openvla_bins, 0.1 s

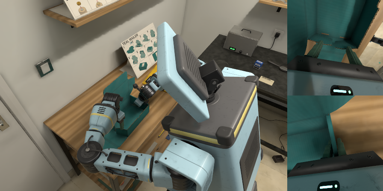R -43 54 1304, -33 36 87, 56 -67 49, 16. L -158 166 1116, 1 69 72, 82 41 -40, 75. Base. Camera 1802, 1 -70 -72

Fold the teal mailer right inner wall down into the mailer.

128 130 131 128 128 128 29 128 128 128 128 128 128 174 128 128 128
